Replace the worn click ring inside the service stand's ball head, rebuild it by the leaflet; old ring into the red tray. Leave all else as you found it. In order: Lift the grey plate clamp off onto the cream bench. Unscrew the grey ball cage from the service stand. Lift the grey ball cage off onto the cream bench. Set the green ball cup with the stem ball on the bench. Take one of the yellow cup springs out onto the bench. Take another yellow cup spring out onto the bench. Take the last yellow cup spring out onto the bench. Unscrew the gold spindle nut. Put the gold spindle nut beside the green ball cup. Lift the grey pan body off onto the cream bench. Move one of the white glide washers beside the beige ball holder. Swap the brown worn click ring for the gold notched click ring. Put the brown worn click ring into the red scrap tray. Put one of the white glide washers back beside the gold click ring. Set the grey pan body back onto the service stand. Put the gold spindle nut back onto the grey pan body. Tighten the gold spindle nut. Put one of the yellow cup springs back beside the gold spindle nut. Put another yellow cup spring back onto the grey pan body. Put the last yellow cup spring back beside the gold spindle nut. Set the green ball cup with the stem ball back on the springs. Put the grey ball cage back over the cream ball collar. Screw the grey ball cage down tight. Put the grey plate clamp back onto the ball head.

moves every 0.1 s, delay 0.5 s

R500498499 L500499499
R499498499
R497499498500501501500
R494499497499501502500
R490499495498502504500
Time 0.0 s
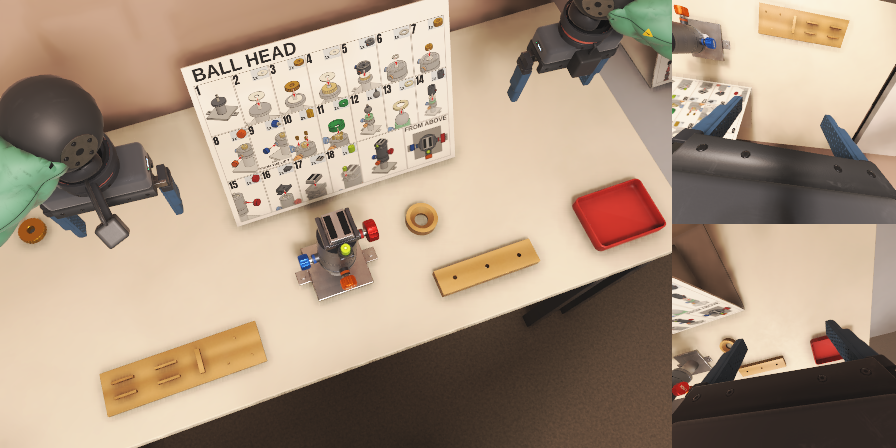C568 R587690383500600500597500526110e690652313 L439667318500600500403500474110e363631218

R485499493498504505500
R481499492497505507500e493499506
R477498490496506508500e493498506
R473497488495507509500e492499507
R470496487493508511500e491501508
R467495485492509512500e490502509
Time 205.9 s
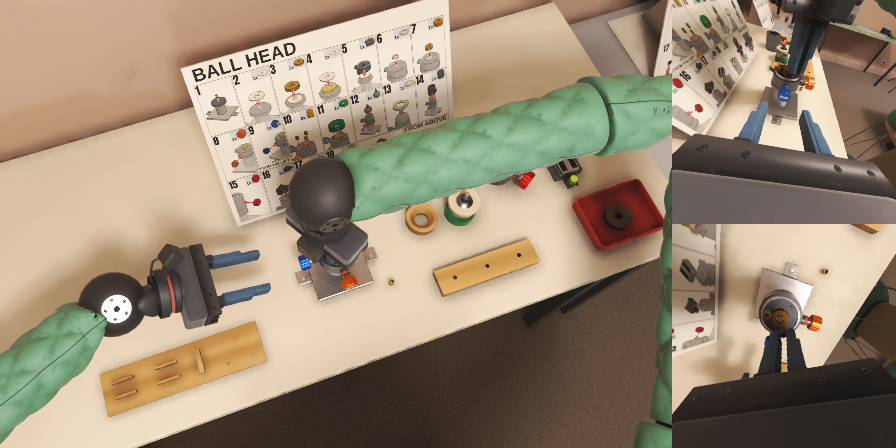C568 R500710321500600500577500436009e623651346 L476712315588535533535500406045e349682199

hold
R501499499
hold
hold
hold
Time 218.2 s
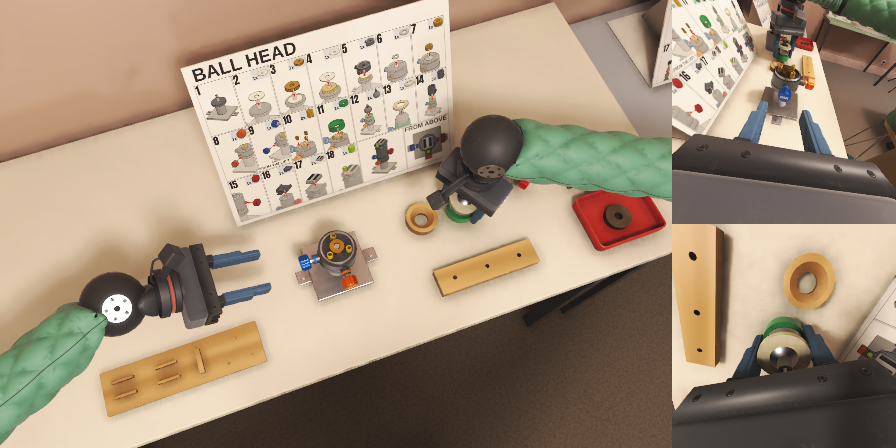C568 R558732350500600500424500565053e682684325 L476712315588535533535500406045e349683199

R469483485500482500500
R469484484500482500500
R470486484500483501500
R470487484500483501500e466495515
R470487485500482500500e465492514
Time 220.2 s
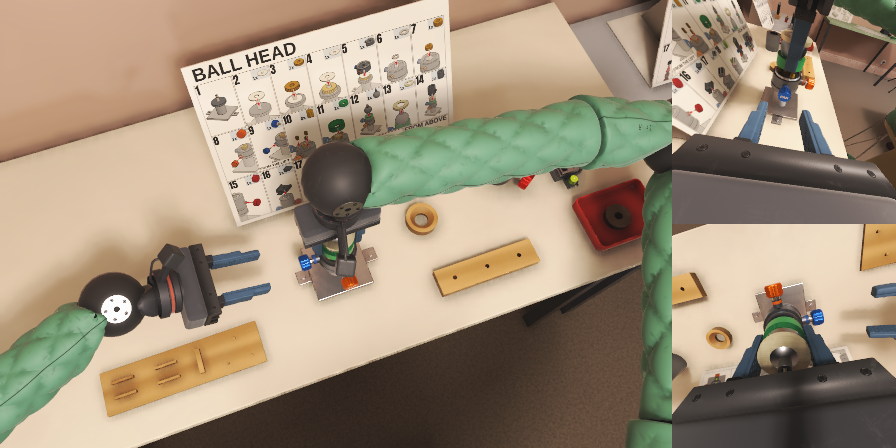C568 R504709325500600500406500465053e626673349 L476712315588535533535500406045e349683199

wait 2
R502499499
R502500499
R502501498
R502502499
R501502499
R501502499
R501501499
hold
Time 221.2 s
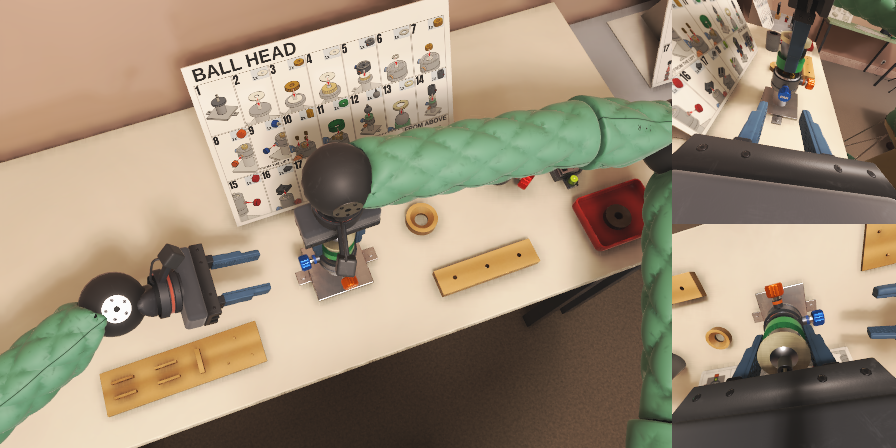C568 R504709325500600500406500465053e626673349 L476712315588535533535500406045e349683199

hold
hold
R501499499500500500517
hold
hold
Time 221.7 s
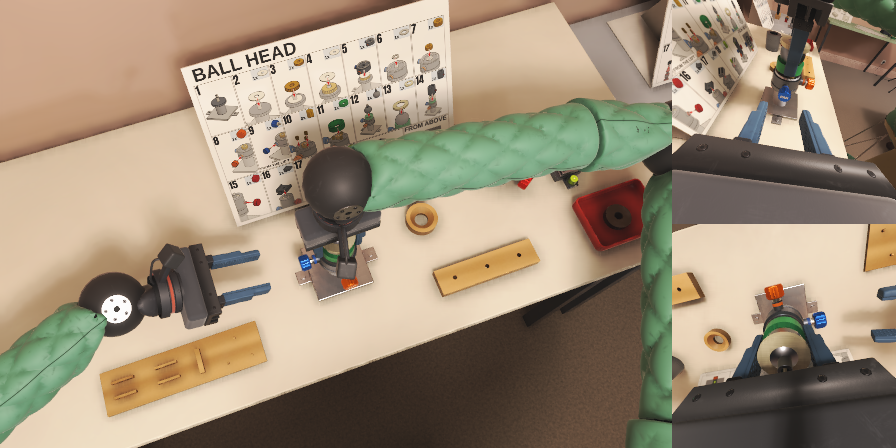C568 R504711325500600500406500465053e626674349 L476712315588535533535500406045e349683199

hold
hold
hold
hold
hold
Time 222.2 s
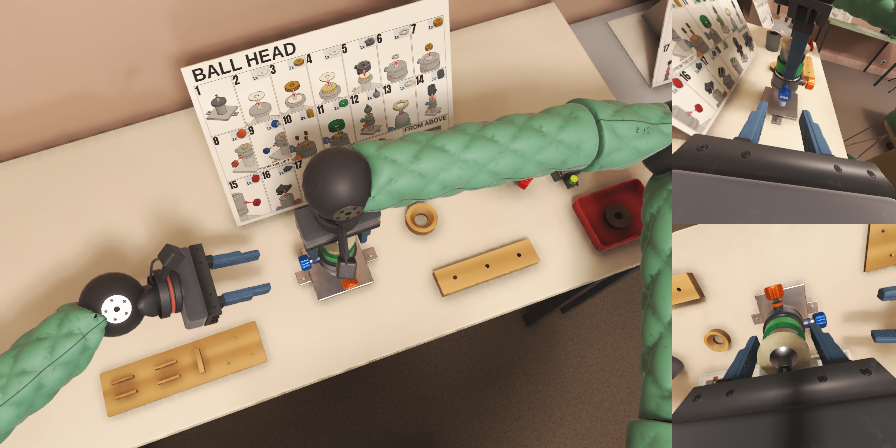C568 R504711325500600500406500465070e626674349 L476712315588535533535500406045e349683199

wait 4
R502486499
R503472500500500500506
R505456501500501500500
R510450505501503500500e506471496
R529464517501509500500e531464488
R547487528500515500500e551482484
R557501534499517500500e556503483
R556508535499517500500e552512483
R554512534500517500500e548515482
R552513532501517500500e546513480
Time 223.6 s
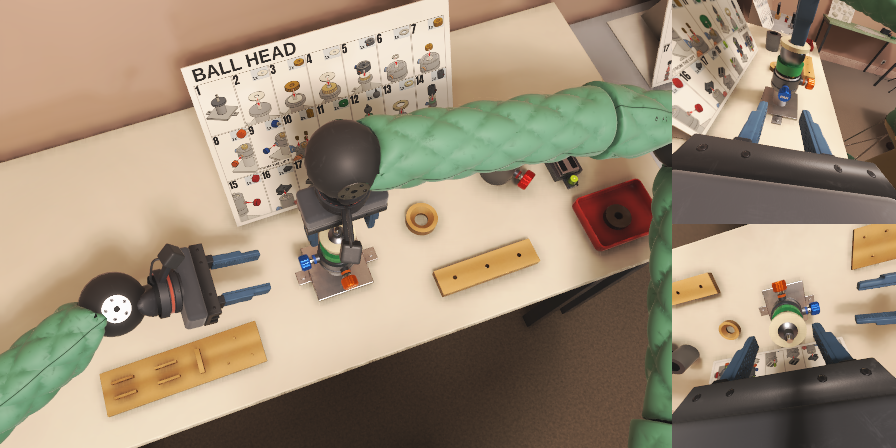C568 R506694326500600500406500467076e628664348 L476712315588534533535500406045e349682199

R553515532501517500500
R554516532500517500500
R554519533500516500500
R551521532500516499500e533514479
R550523531500516499500e530512479
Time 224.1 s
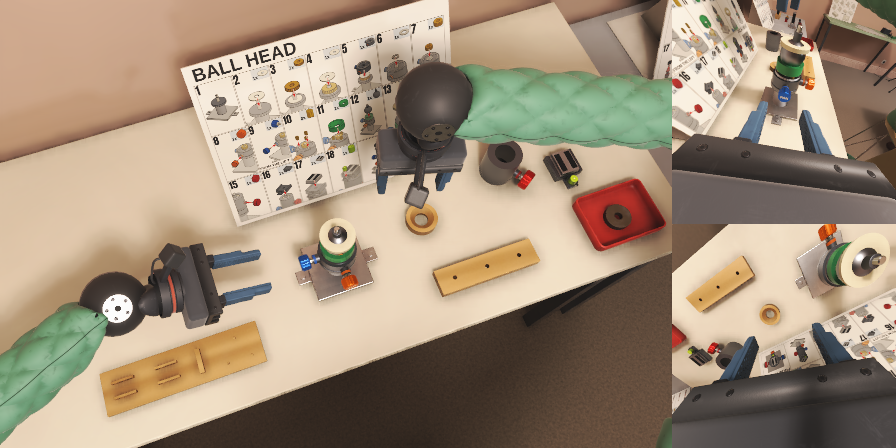C568 R534695344500600500400500497076e657663338 L476712315588535533535500406045e349682199

R545523528501514500500e525512481
R534523520501510500500
R518519510501506500500
R507511504
R502503501
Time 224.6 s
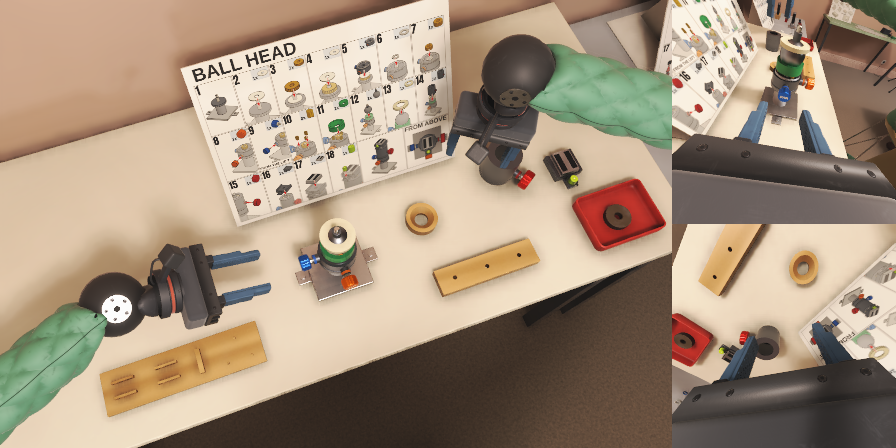C568 R563705362500600499404500529076e681670325 L476712315588535533535500406045e349682198

hold
hold
hold
hold
hold
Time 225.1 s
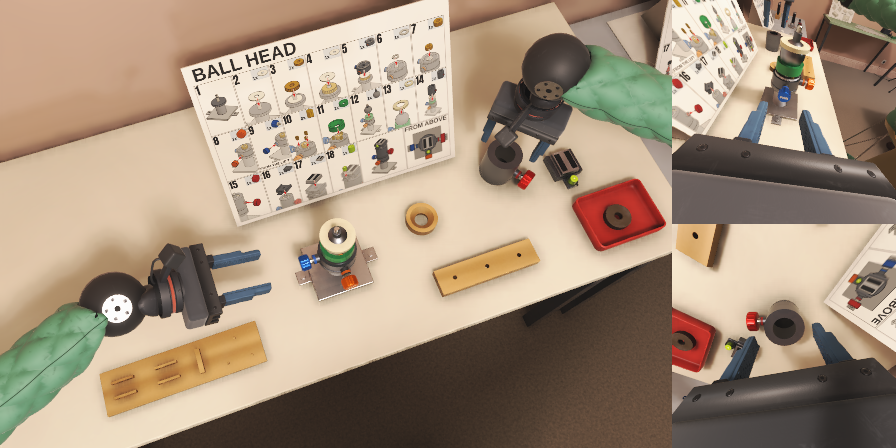C568 R578717372499600500410499544076e691676317 L476712315588535533535500406045e349683198

R499498499
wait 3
R500501499500503500500
R500504499500506500500
R500506499500510500500
R500508499500513500500
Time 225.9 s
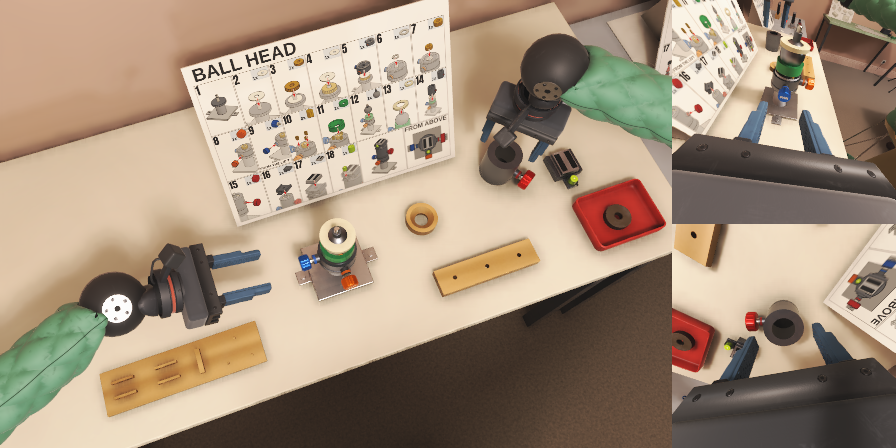C568 R577716372500600500410499544076e691676317 L476712315588535533535500406045e349683199

R500511499500511500500
R500512499500507500500
R501511499500504500500
R501509499
R500505499
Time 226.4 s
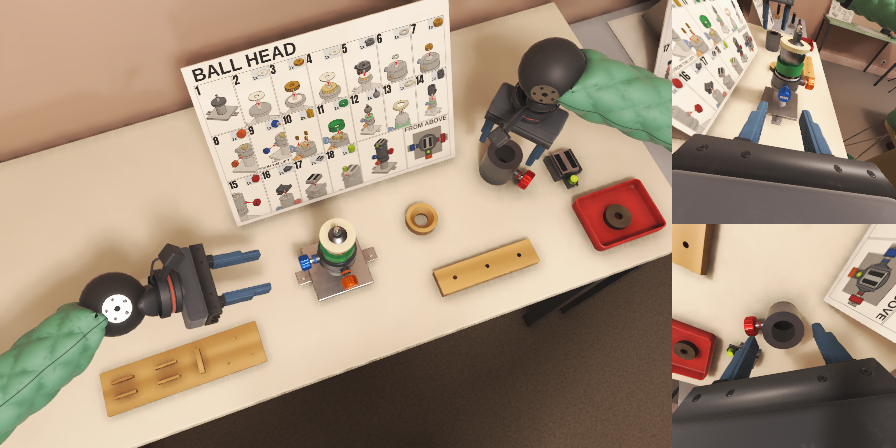C568 R577719372500600500416500554076e691676318 L476712315588535533535500406045e349683199

R500501499500500500478
hold
hold
hold
hold
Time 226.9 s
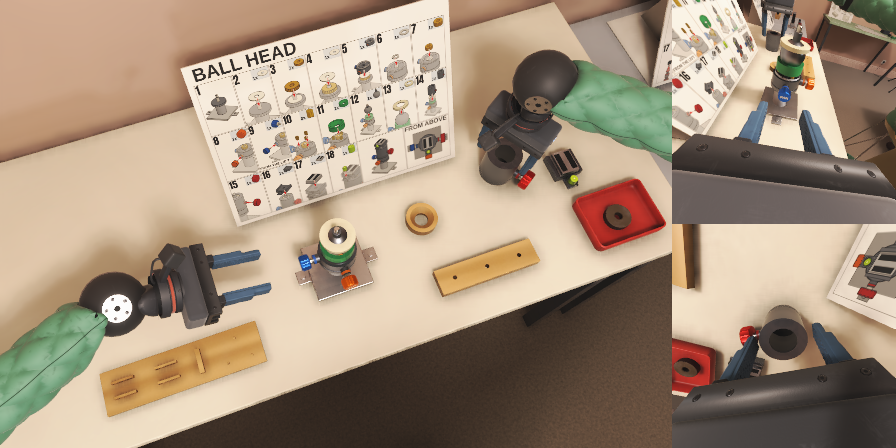C568 R577725372500600500422500562076e691679317 L476712315588535533535500406045e349683199

hold
R500490499 L505500501
R500480499e495493504 L510503503
R496469497500498500500e494487505 L516505505
R490461493500496500500 L521507506
R480459486500492500500 L524508507
R470464480500488500500 L522507507
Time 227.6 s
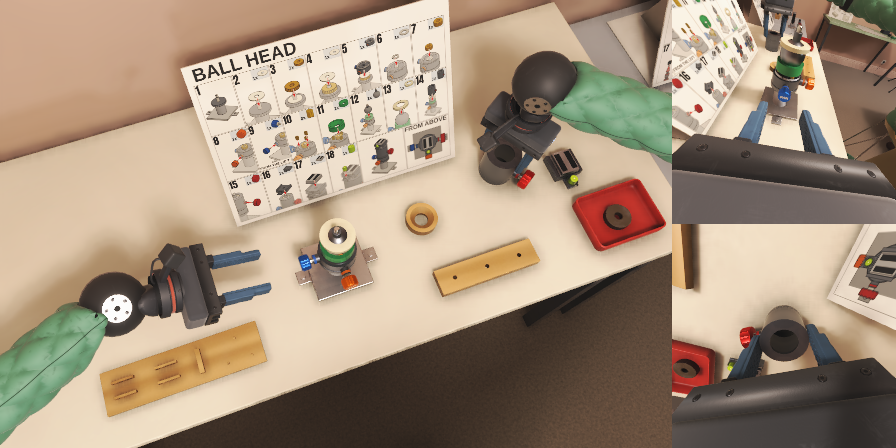C568 R577725372500600500422500562062e691679318 L476712315588535533535500406045e349683199

R464468476500485500500 L518505505
R463472474500485500500e471486520 L512503503
R461473473500484500500e468486521 L510502502
R460475473500484500500e466486521 L509502502
R460477474500484500500e464489521
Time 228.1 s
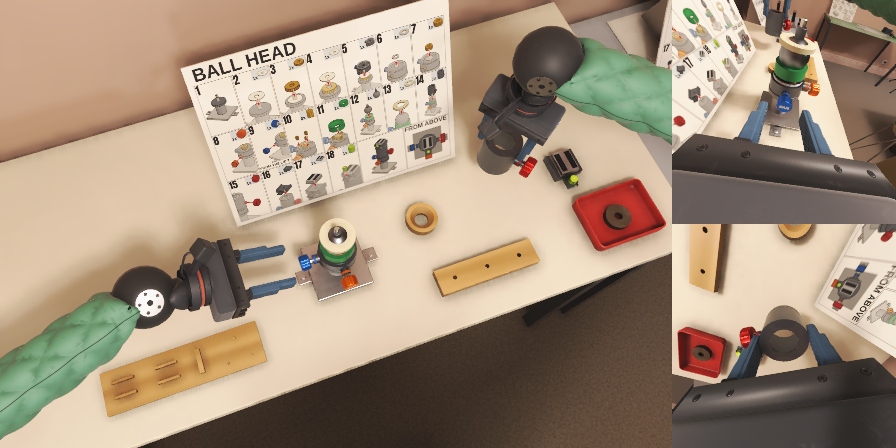C568 R570707367500600500416500554062e687673320 L486716318588535532535500406045e350683209

R460478474499484500500e463489520
R459479472499483500500e459489520
R460480473500484500500e460489518
R460481473500483501500e457490517
R460483473500483501500e456492516
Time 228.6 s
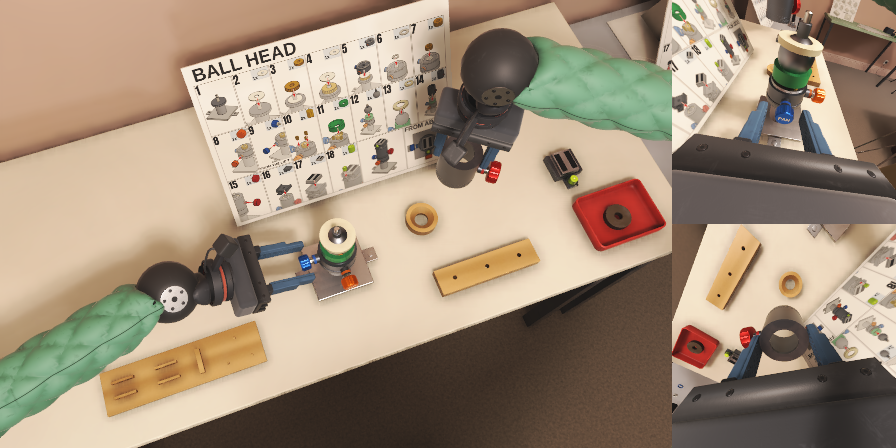C568 R549694354500600501404500528062e672664330 L493718321588535533535500406045e352682218

R460484473500483500500e455492515
R460485472500483500500e454491513
R460489472500484501500e454494511
R465495476500486501500e459498509
R479505485500491500500
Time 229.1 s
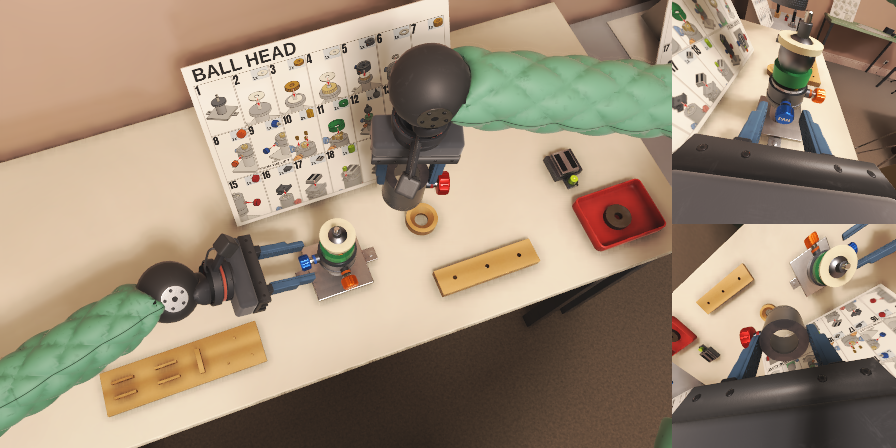C568 R526683339500600500400500495062e651657340 L492718321588534533535500406045e352682218

R492514493500496500500
R500515498
R502511499
R501505499
R501501499
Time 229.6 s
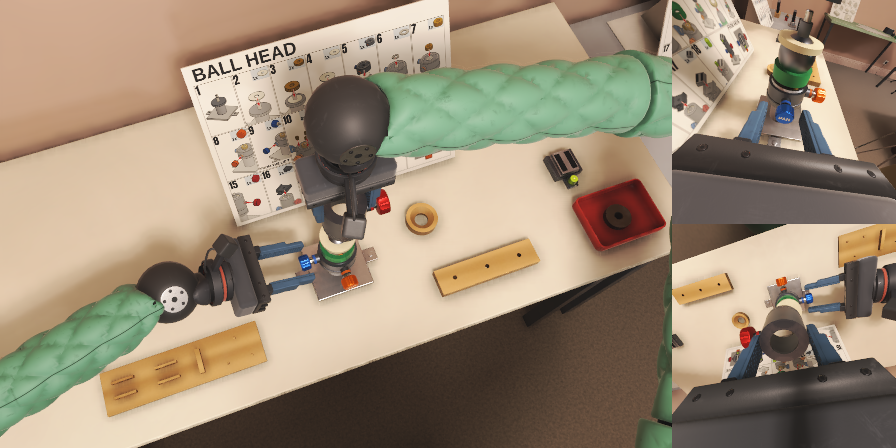C568 R505679325500600500406500467062e627651346 L492718321588534533535500406045e352682218

R501499499
hold
hold
hold
hold
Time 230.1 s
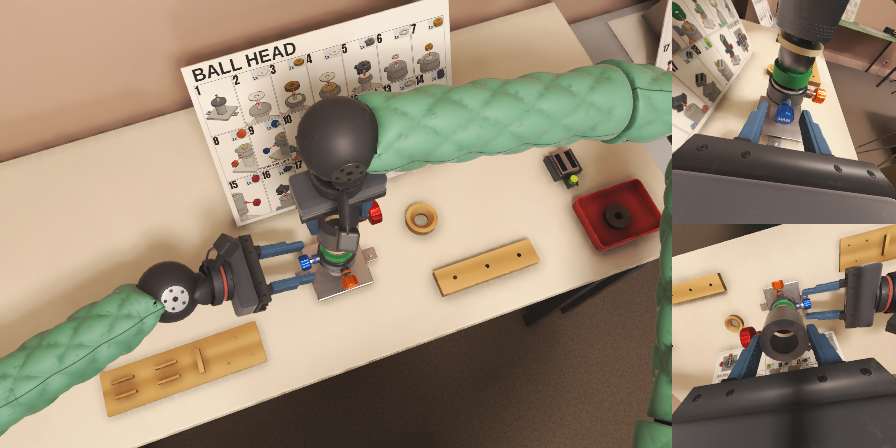C568 R504685325500600500406500465062e625655347 L492718321588535533535500406045e352682218

R502498499 L503499499
hold
R502498500 L503498500
hold
R502499499
L501499499
hold
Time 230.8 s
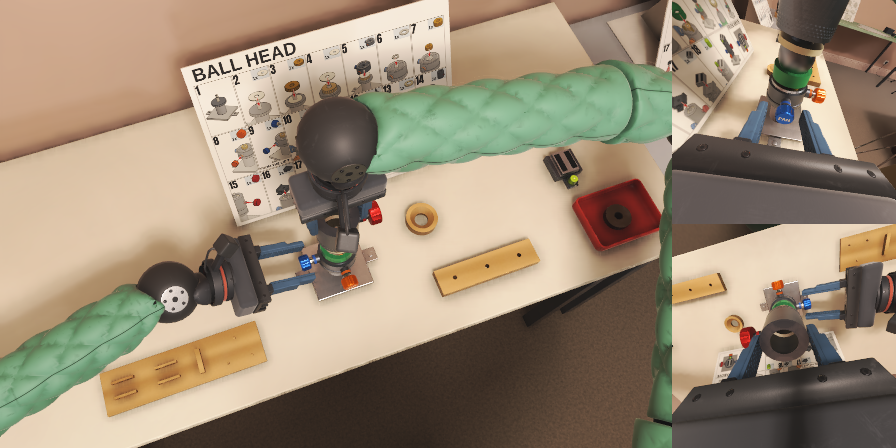C568 R504685325500600500406500465062e625655347 L492719321588534533535500406045e352681219

R501500499
R501502498
R502503498
R502503499
R501504499
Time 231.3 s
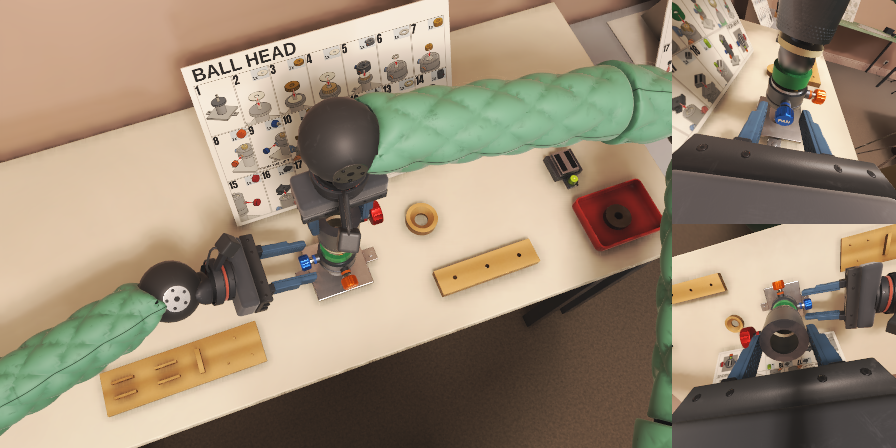C568 R504686325500600500406500465062e625655347 L493718321588535533535500406045e352681219

R501504499
R501504499
R502504500
R502504499
R502504499
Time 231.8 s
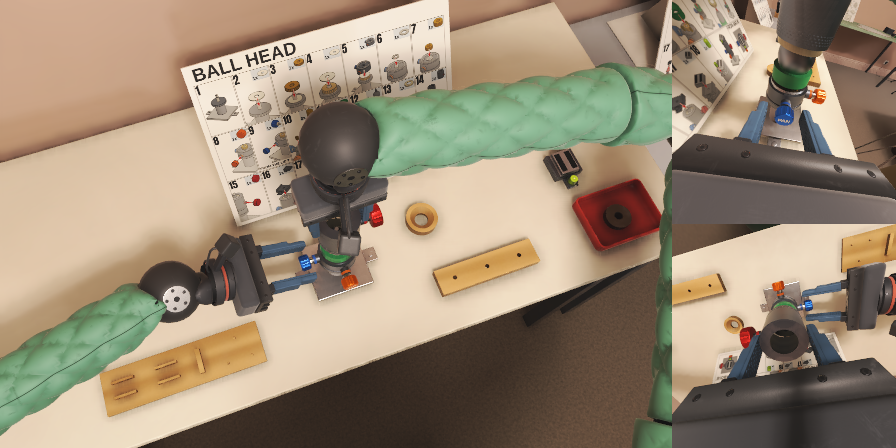C568 R504687325500600500406500465062e626656347 L493718321588535533535500406045e352681219

R501504499
R501496499500500500500
hold
hold
hold
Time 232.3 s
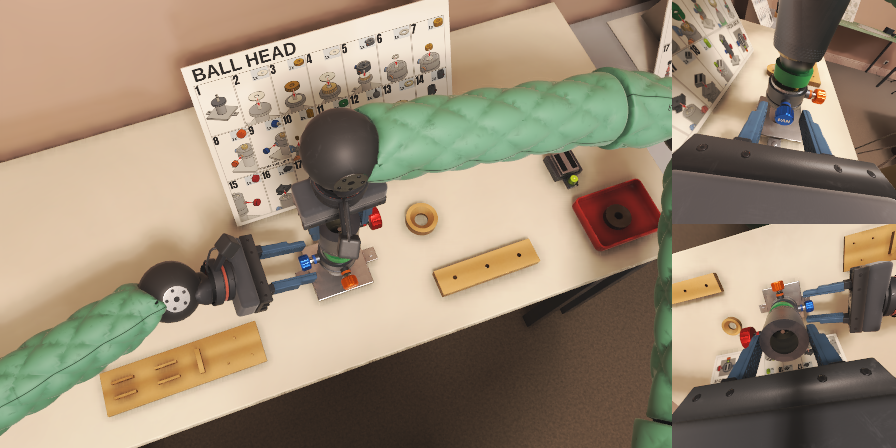C568 R504690325500600500406500465062e626658347 L493718321588535533535500406045e352681219

hold
hold
R501499500
R501500500
R502501499
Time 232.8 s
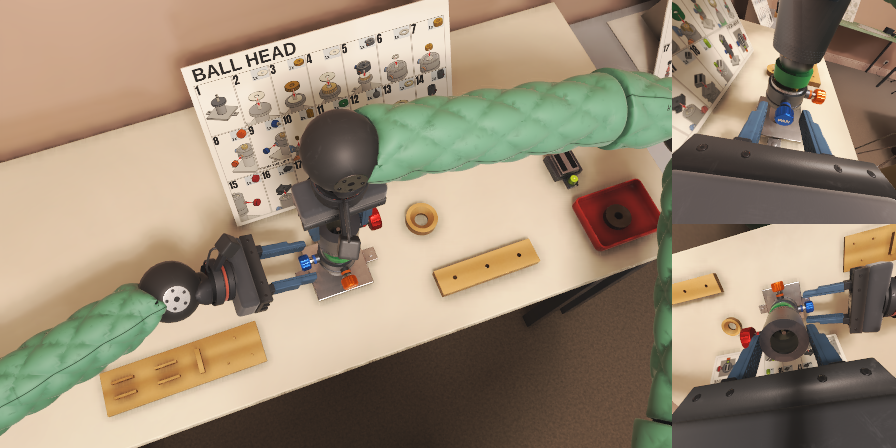C568 R504691324500600500406500465062e626659348 L493718321588535533535500406045e352681219

R502502499
R501503499
R501504499
R501504499
R501504499
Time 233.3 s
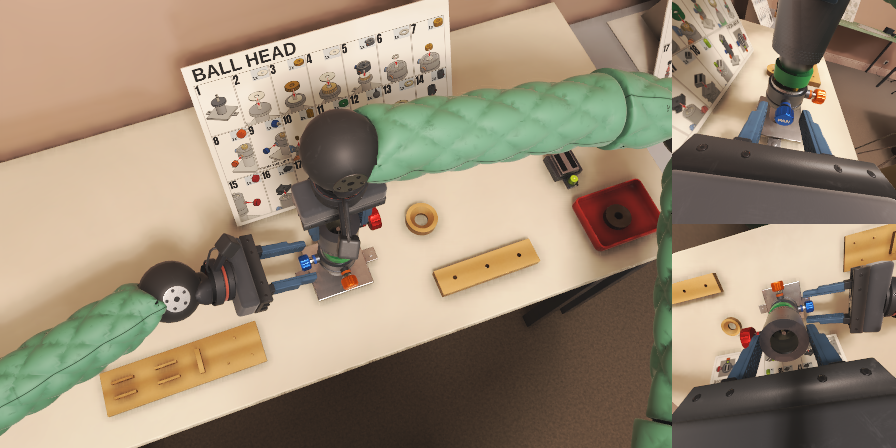C568 R504691325500600500406500465062e626659348 L493718321588535533535500406045e352681219

R502504499
R502504499
R501504499
R501504499
R501498499
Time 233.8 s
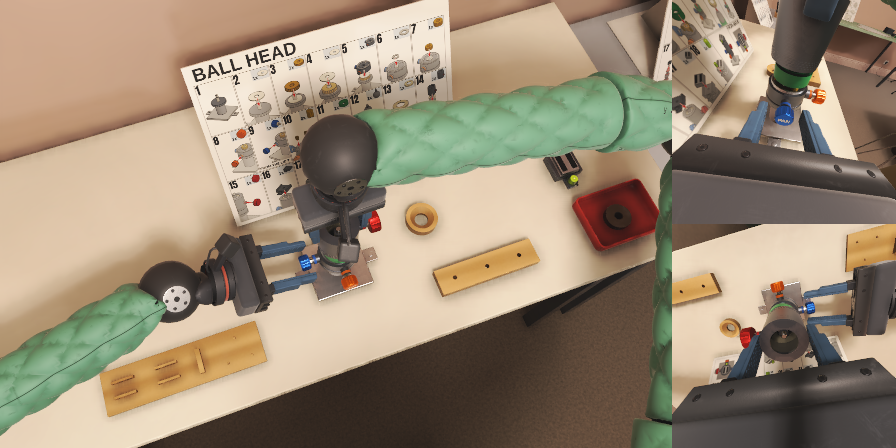C568 R504694325500600500406500465062e626660348 L493718321588535533535500406045e352681219

hold
hold
hold
hold
hold
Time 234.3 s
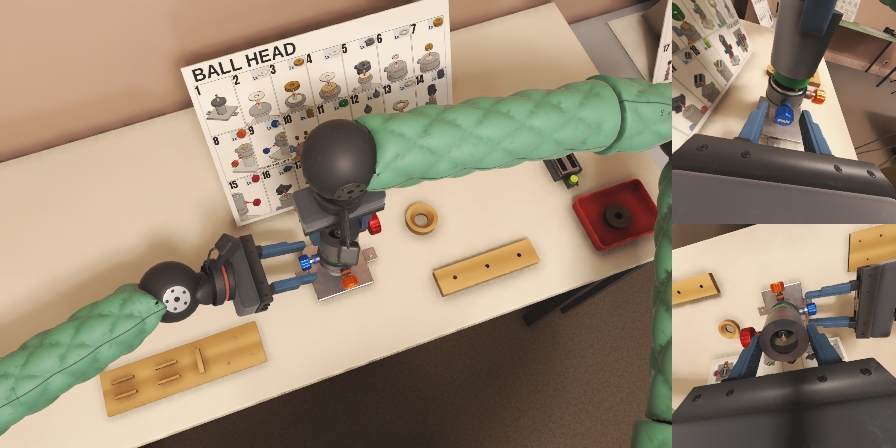C568 R504696325500600500406500465062e626662348 L493718321588535533535500406045e352681219

R501492499
R501485499
R501482499
R501483500
R501483500
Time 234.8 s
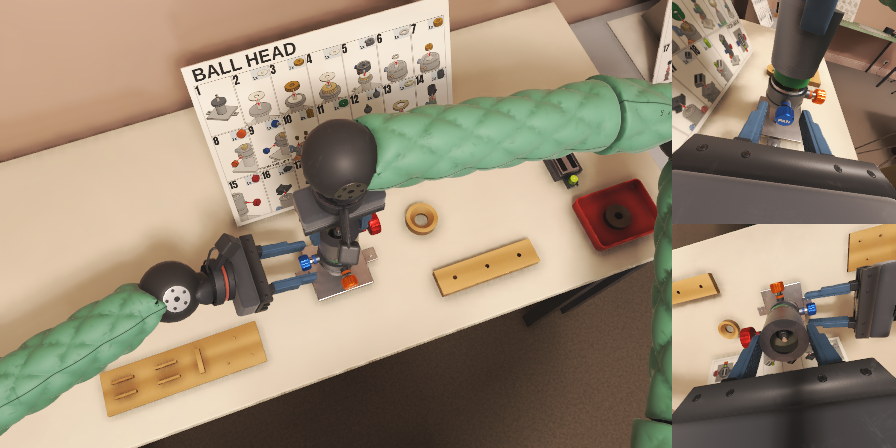C568 R504696325500600500406500465062e626662348 L493718321588535533535500406045e352681219

R502483499
R502483499
R501482499e498492499
R501483499e500481496
R503484500e504475493
